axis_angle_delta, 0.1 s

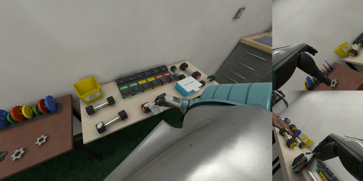R 267 -375 115, 64 30 -71, 64 31 71, 0, tips 13 41 125, 22 48 125, 5 49 127. L 422 261 186, 61 -43 -67, -55 38 -74, 96, tips 15 12 123, 21 -106 124, 4 -106 125. Base. Head -43 49. Camera 106 -53 621, 48 -45 -75, -68 -73 0

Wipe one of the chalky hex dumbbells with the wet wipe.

right position: 0.2 0.2 -0.6; thumb: 0.4 2.5 -1.1; index: -0.3 -1.7 -0.8; middle: 0.0 -1.1 -0.6
left position: 0.0 0.0 0.0
